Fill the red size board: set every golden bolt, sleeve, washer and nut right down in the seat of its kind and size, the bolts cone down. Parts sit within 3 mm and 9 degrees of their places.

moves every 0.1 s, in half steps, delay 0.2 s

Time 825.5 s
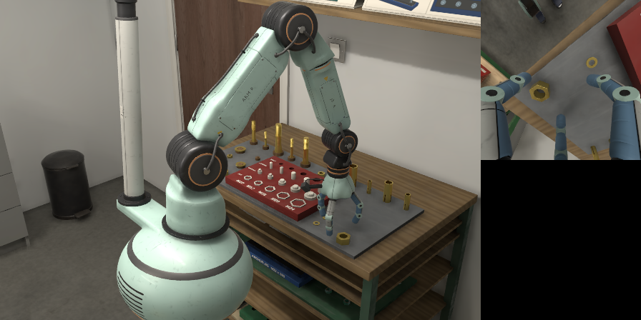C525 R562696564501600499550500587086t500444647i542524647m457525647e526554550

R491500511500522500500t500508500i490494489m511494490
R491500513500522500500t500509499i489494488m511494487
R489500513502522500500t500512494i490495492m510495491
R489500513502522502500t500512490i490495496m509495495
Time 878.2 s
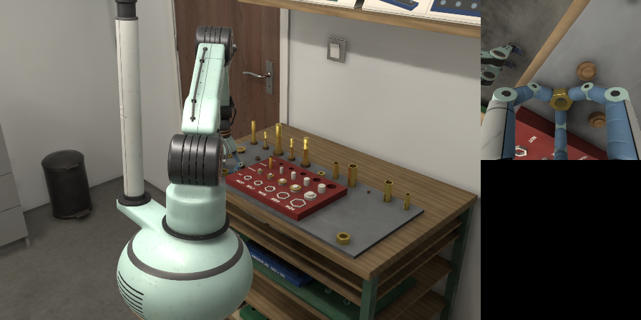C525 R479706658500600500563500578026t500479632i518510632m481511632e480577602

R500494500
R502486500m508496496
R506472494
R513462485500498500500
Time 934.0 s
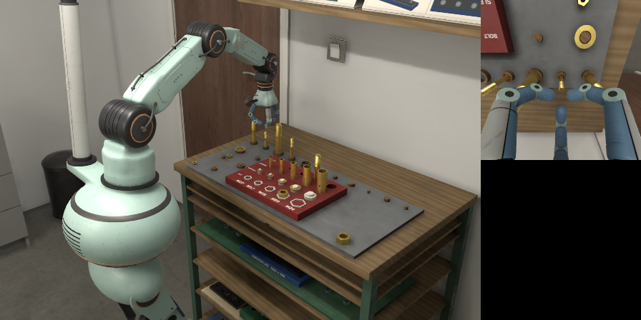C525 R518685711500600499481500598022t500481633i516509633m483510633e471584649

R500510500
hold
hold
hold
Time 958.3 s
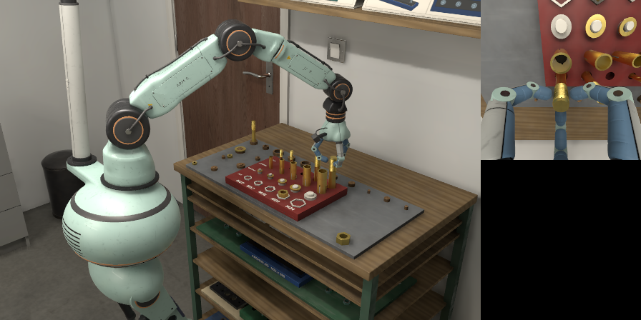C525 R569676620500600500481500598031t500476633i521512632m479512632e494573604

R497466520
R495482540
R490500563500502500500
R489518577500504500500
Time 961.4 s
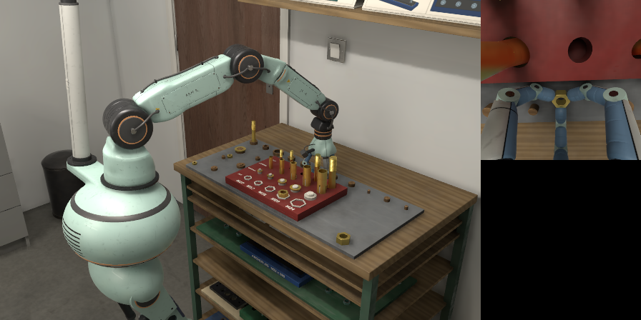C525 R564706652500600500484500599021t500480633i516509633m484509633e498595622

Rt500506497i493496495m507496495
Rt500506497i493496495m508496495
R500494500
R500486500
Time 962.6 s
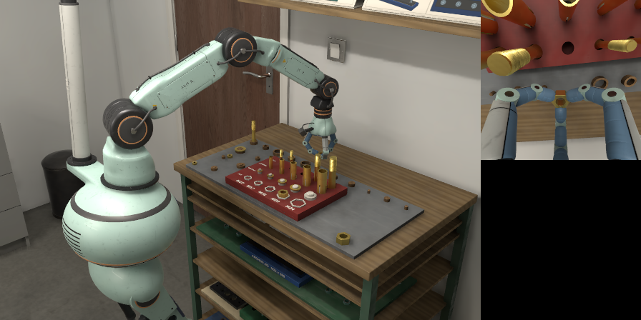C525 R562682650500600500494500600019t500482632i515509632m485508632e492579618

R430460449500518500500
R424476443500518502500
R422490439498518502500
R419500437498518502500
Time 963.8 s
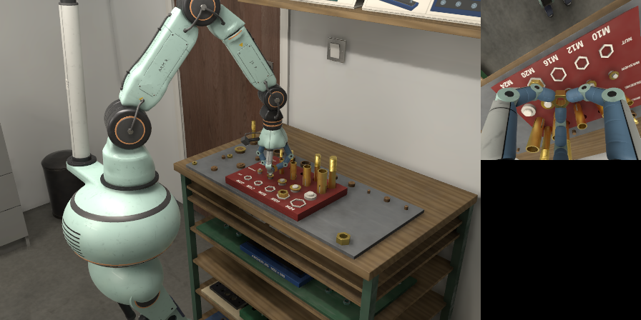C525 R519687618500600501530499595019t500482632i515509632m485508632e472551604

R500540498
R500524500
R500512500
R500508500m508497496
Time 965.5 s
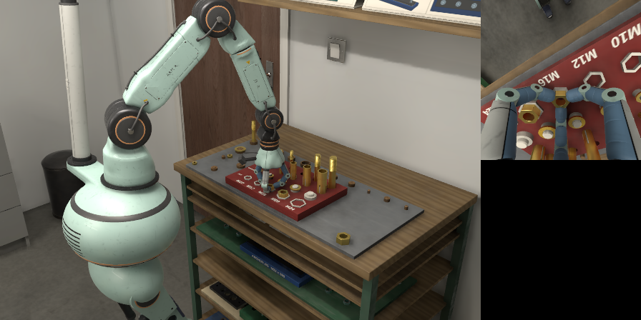C525 R518699617500600500532500595019t500482632i515509632m485509632e480559607

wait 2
Rt500502499i497498499m504498498
Rt500500501i499500500m501500500
Rt500498500i502501500m498501500
R500504500t500497500i502502500m498501500
Ri502501500m498501500
hold
R500502500
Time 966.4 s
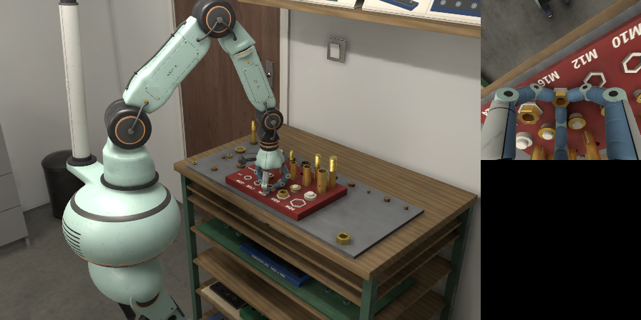C525 R518700617500600500532500595022t500480631i517509631m484510632e480559607

hold
R500498500t500498501i502501501m498501501
R500492500
R500478502t500489502i510506501m489506501
R498462504t500490501
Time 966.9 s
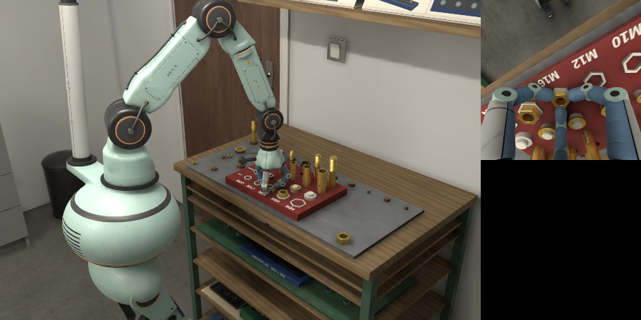C525 R518699617500600500532500595026t500478632i518510632m482510632e480558607

R493454521m492505500
R487454543
R481464568
R474478590
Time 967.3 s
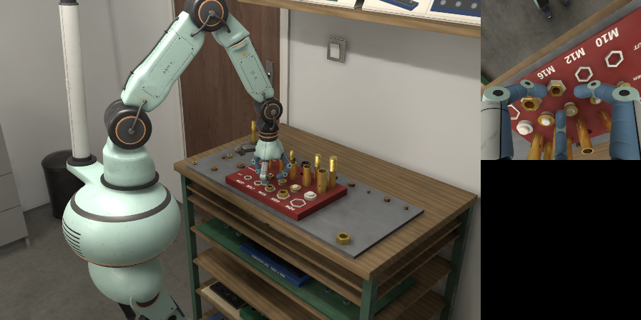C525 R517690622501600500532500595047t500468633i527515633m473516633e473553607

R473490600502500502500
R471498604
R471504602
R469506604
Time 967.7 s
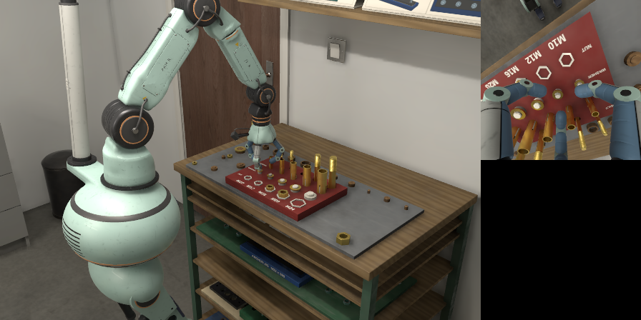C525 R511687642500600500533500595047t500468633i527516633m473516633e468553616

R471506602
R471506602
R471504602
R469504604
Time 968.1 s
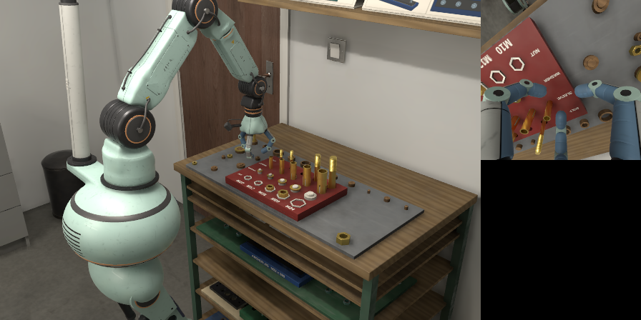C525 R505688665500600500533500595047t500468633i527516633m473516633e465557627

R469506604
R471508602
R471512600
R473522598
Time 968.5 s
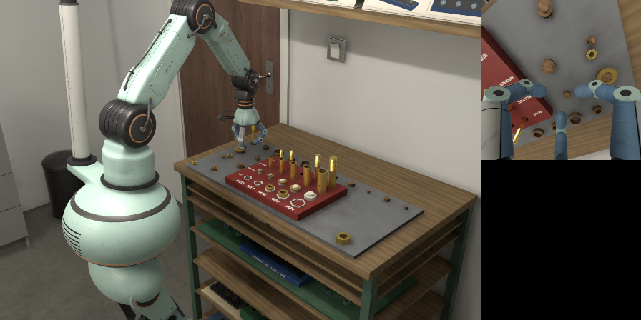C525 R498689687500600500533500595047t500468633i527516633m473516633e462564639

R478534580
R484544555
R490544533
R497534514
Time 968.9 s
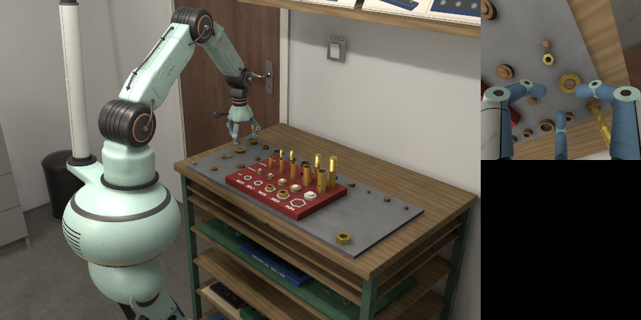C525 R493696704500600500532500595047t500468633i527516633m473516633e461574649

R500520504
R502512500
hold
hold
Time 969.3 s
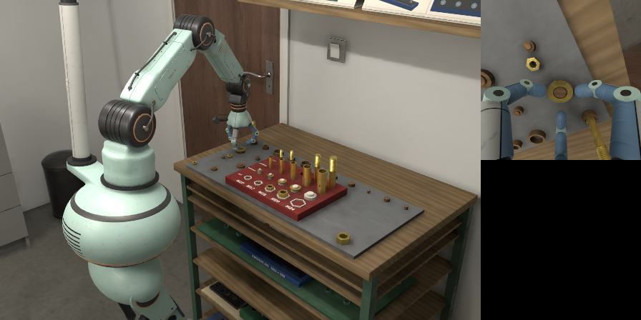C525 R493701706500600500532500595047t500468633i527516633m473516633e462578652

hold
R500506500
R500514498
R500516498
R500514500t500504500i495498500m504497500
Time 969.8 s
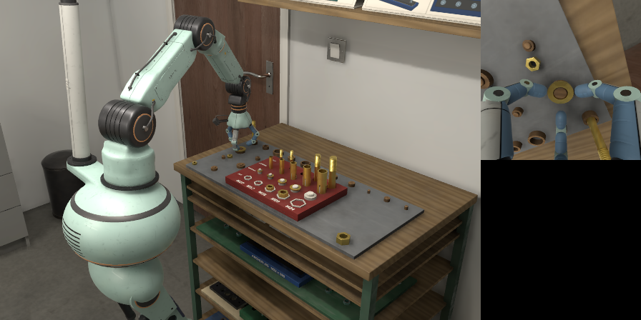C525 R493702706500600500532500595047t500468633i527516633m473516633e462579652

R500508500
R500504500i496497500m504497500
R500502500t500507499i496497500m504497500
Ri500499500m504498500
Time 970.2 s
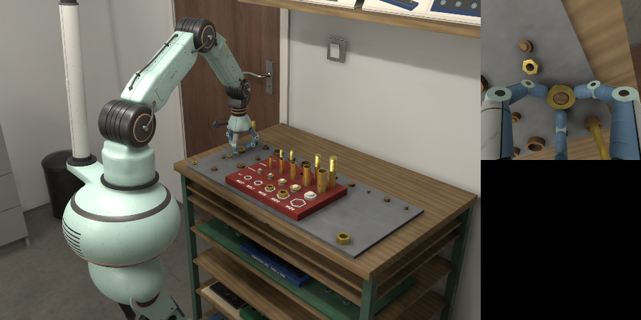C525 R493705706500600500532500595040t500471633i524514633m476514633e462580653

Rt500501500i499500500m501500500
Rt500502498i496498498m503498498
Rt500503498i494496497m505497497
Rt500503498
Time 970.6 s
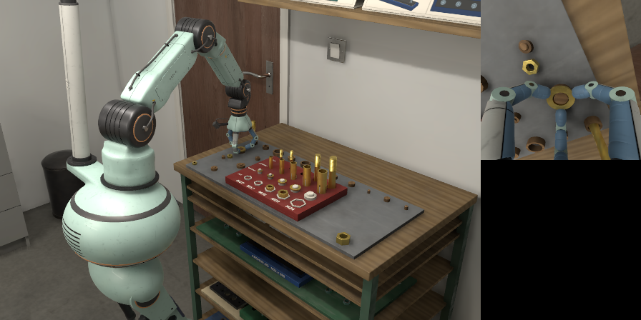C525 R493705706500600500532500595037t500474633i523513633m478513632e462580653

Ri495497498m504497498
R500496500
R500490500
R500484498i497498499
R502478496t500502499m503498499
R509468485
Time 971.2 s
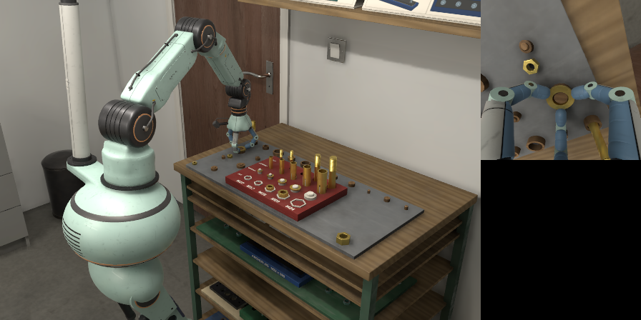C525 R493704706500600500532500595036t500474633i522513633m477513633e462579652

R516462471500502500500m503498498
R529460450500504500500
R537464431500506500500
R544468417498508500500
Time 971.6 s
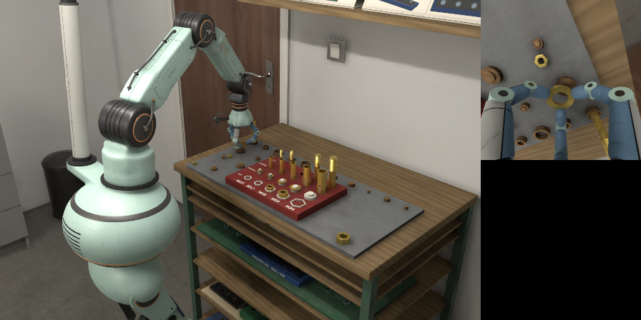C525 R496697701500600501533499594036t500474633i522513633m478513633e462572647

R548474412498508500500
R550478410498508500500
R550480410498508500500
R548480412500508500500
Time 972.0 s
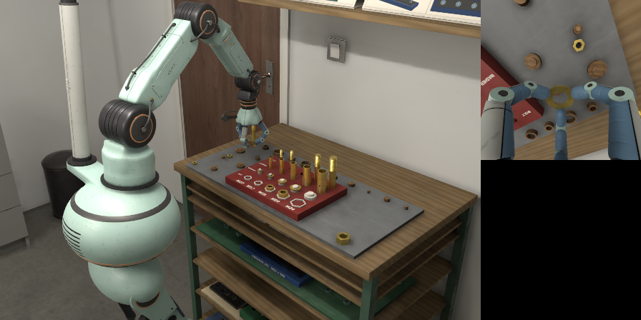C525 R505690684500600501539499592036t500473633i522513633m478513632e466564635

R550478410500508500500
R548478410498510500500
R548480412498510500500m503497498
R548480412498510500500t500503499i496498498
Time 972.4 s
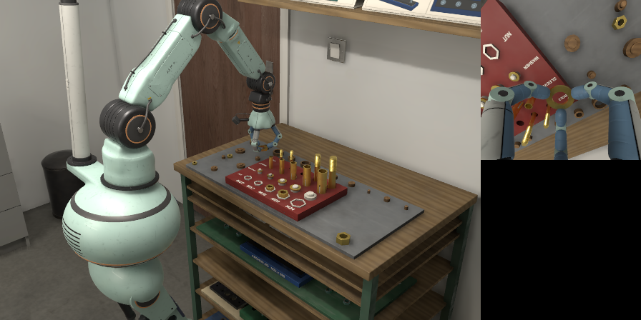C525 R516686664500600501544499590036t500473633i522513633m478513632e470559624

R550480410498510500500i497499498
R548480412498508500500
R548478412498508500500t500502499
R550478410498510498500t500503498
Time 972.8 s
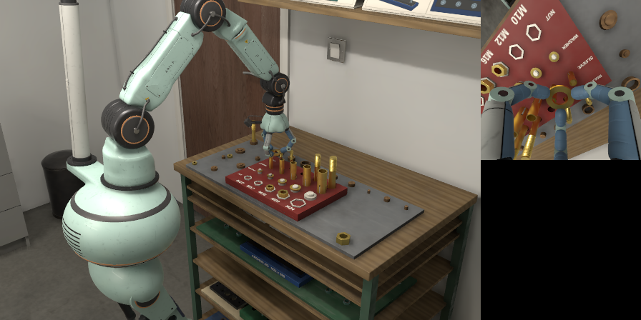C525 R526681645500600501551499586036t500473633i522513632m477513632e473556614

R548482410498510498500
R550486410500508500500
R550492410500508500500t500502499
R548506412498508500500i498498499
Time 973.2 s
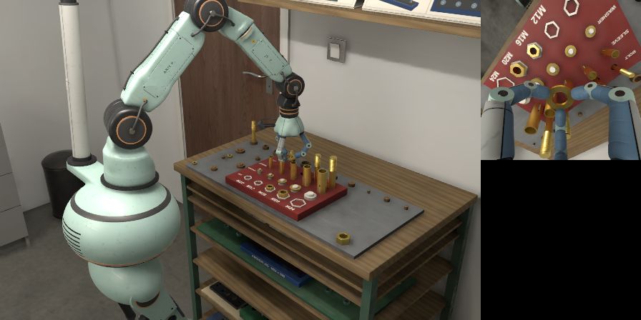C525 R538677623500600501557499582036t500473633i522513632m477513632e477555605

R544520419498508498500
R536540437498506498500t500503499i497498499
R525554456498506500500m504497498
R512560477t500504498i496498498
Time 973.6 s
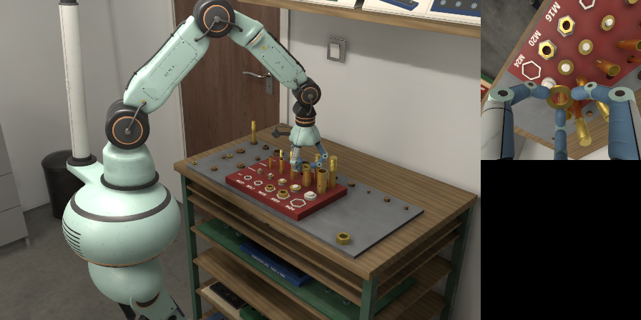C525 R546679608500600501561499579036t500473633i522513632m477513632e484559598

R505556492500502498500t500503498i497498498
R500542500
R498526500
R498514500
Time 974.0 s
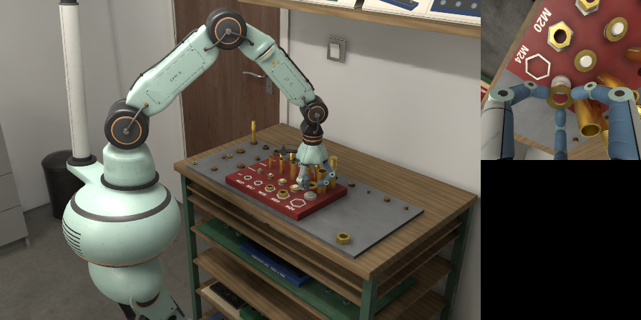C525 R549692603500600500563500578036t500473633i522513632m477513632e490566597

R500508500i498498499m503498499
hold
Rt500502499
Rm503498498
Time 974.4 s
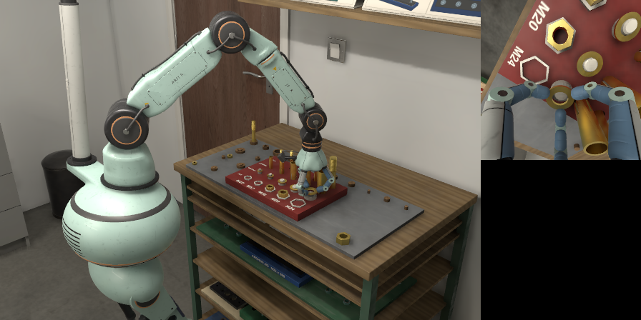C525 R549695603500600500563500578036t500473633i522513632m477513632e491567597

hold
R500500502
R500502502
R500504502
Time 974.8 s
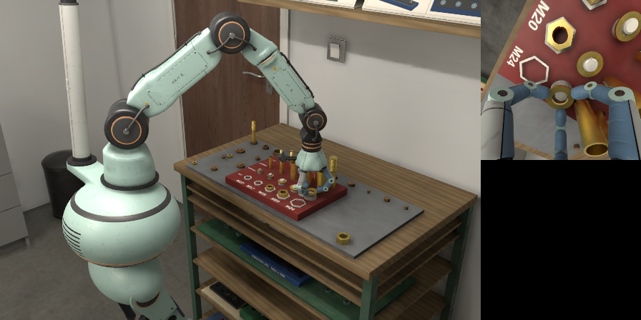C525 R549695603500600500563500578036t500473633i522513633m478513632e491567597

R500506502
R500508502
R500508500
R500506500
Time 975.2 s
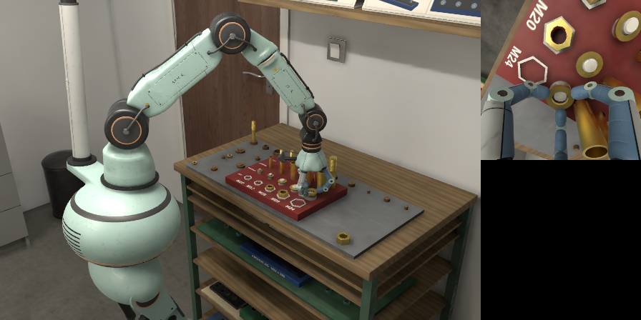C525 R549696604500600500563500578036t500473633i522513633m478513632e491568598

R500506500
R500506500
R500508500
R500506500
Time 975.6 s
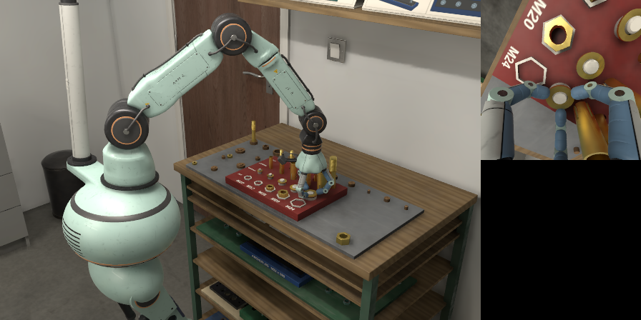C525 R549697604500600500563500578036t500473633i522513633m478513632e492569598

R500504500
R500500500t500503499i497498499m504497498
hold
hold
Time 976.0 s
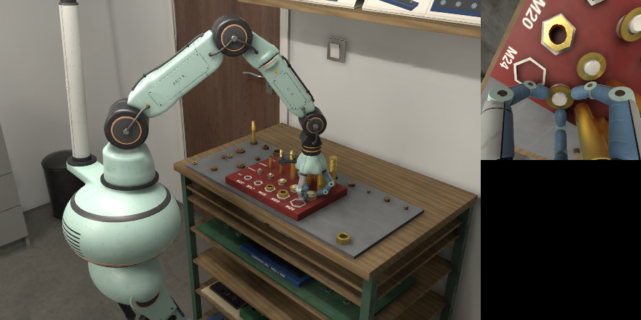C525 R549698604500600500563500578036t500473632i522513632m477513632e492569598

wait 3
Rt500502499i498499499m502498499
Rt500501500i499500500m501500500
Rt500498500i502501500m498501500
Rt500496500i504502500m496502500
hold
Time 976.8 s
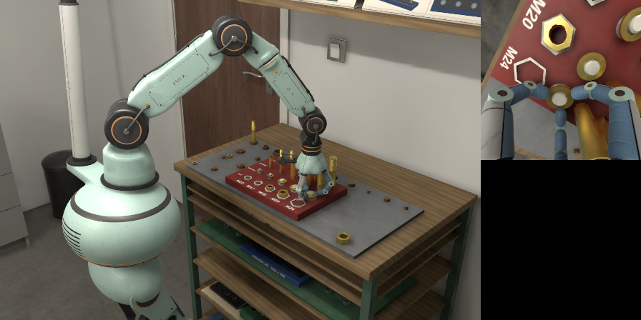C525 R549698604500600500563500578036t500473633i522513632m477513632e492569598

Ri503502500
Rm499501500
hold
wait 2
R500496500
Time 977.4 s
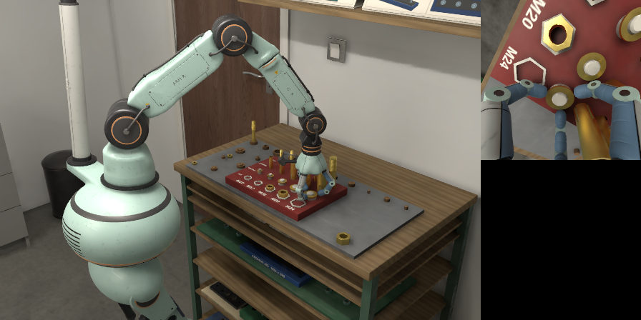C525 R549698604500600500563500578045t500469633i526515632m474515632e492569598

R500492500
R502484496
R505478486500498500500
R510478471500492500500
R515484455500482500500
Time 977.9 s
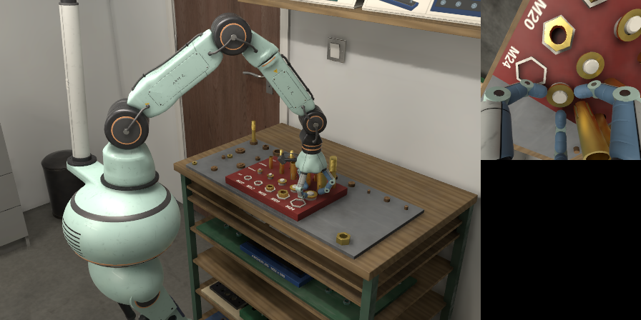C525 R549695603500600500563500578045t500469633i526515632m474515632e491567597

R522490438500474500500
R525496430500470500500
R527500426498466500500
R525500426498464500500
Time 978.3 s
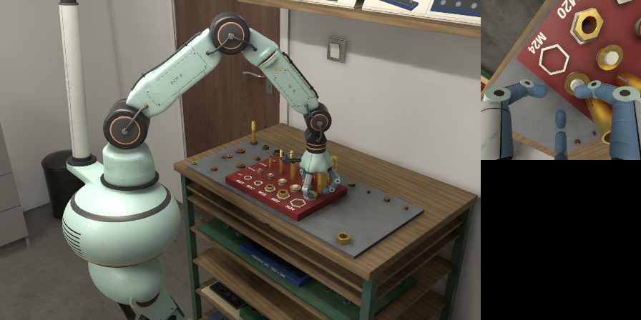C525 R553692592500600501550499586045t500469633i526515632m474515632e492568590

R523500430500466500500
R523498432500466500500
R525500430498464500500
R525500428498464500500
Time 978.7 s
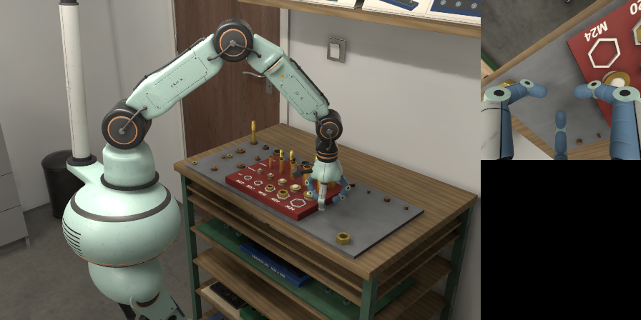C525 R558692577500600501527499596045t500469633i526515632m474515632e495571582

R523506430498466500500
R523512432500468498500
R522520438500472498500
R517526453498480500500
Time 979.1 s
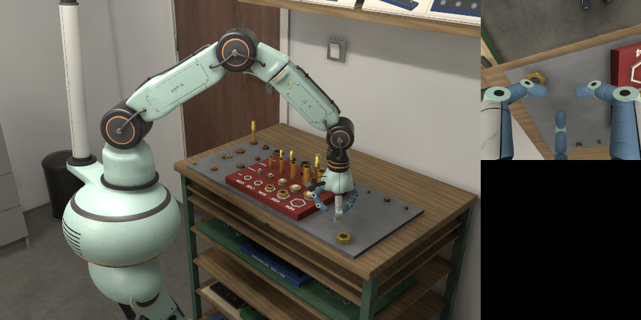C525 R563693562499600500500500600045t500469633i526515632m474515632e498576574

R510528473498488500500
R503526488
R500518498
R500512500
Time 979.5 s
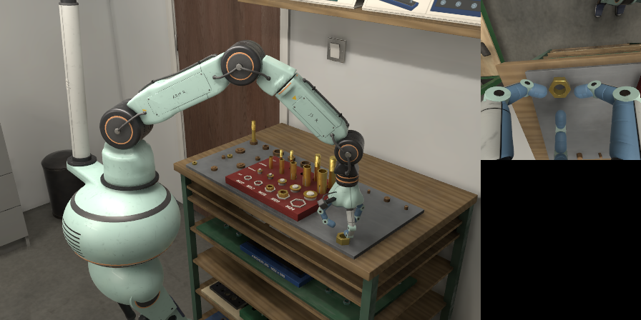C525 R566698553499600500487499599045t500469633i526515632m474515632e501582570

hold
hold
R500500500
hold
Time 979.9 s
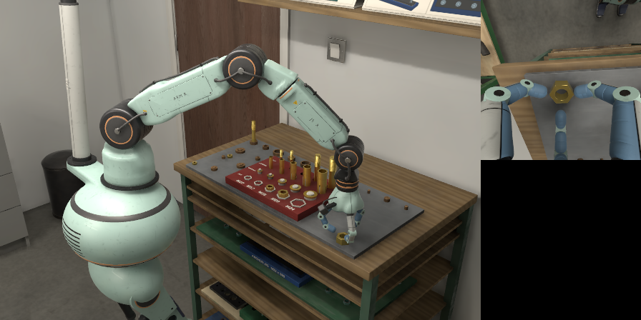C525 R566700553500600500487500599045t500469633i526515632m474515632e501583570

hold
R500510502
R500518502500498500500
R500520502500496500500
R500518502t500504500i496498500m504498500
R500514502
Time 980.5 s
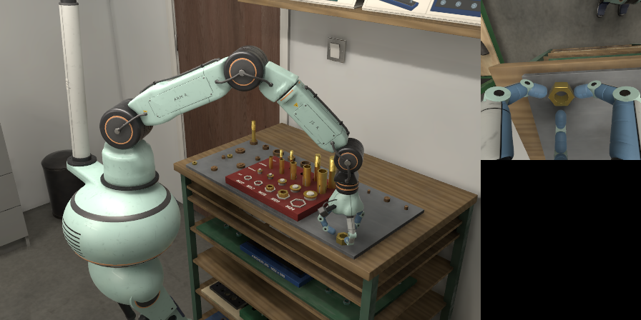C525 R566703553500600500485500599045t500469633i526515632m474515632e502585570

R500508500t500503500m504498500
Rt500505500i496498500m504498500
Ri496498500m504498500
Rt500504500i496498500m504498500
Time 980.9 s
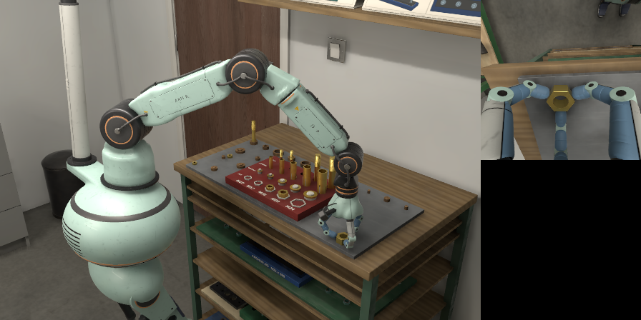C525 R566705553500600500485500599036t500473633i522513632m478513632e503586570

Rt500499499i499499499m502499499
Rt500502498i495497497m506497497
Rt500506496i491494494m510494494
Rt500508496i489494493m511494493
R500494500i490495494m510494494
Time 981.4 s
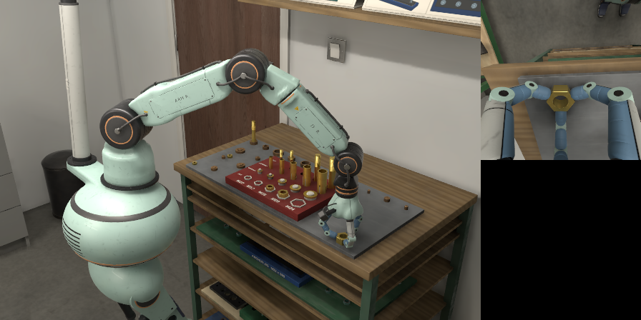C525 R566705553500600500485500599032t500475632i521512632m480512632e503586570

R498486502
R493474509500496500500t500506497
R487466519500490500500
R475464538500482500500
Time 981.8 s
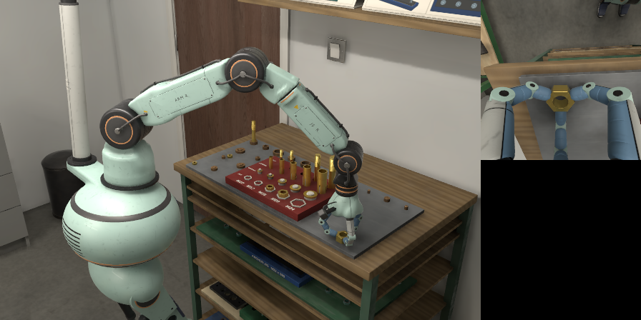C525 R566703554500600500484500599031t500476632i520511631m480511632e501584570

R462468557500476500500
R451474572500470500500
R445484580500466502500
R442488584500464502500
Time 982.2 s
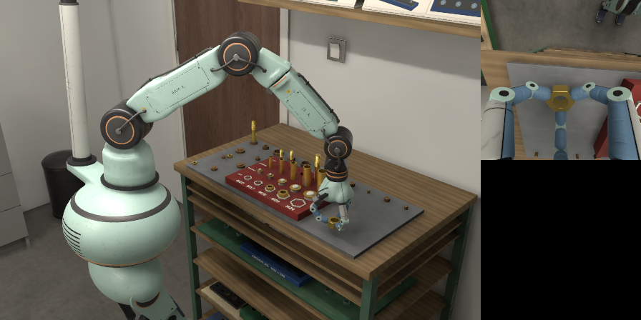C525 R558696565500600500468500595031t500476632i520511631m480511632e496573577

R442490584500464502500
R445490580500466500500
R449492574502470500500
R458498561502478502500
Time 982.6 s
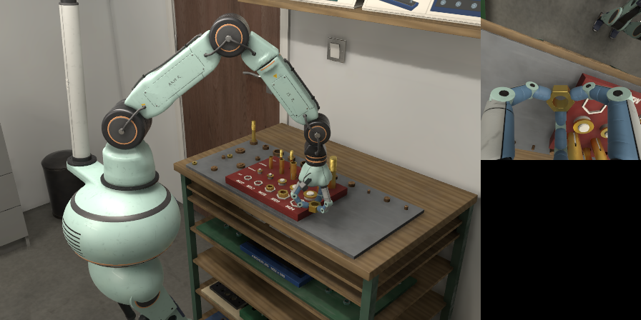C525 R546694583500600499444501583031t500476632i520511631m480511632e490564587

R469504546500486502500
R480510529
R489514515
R496512506
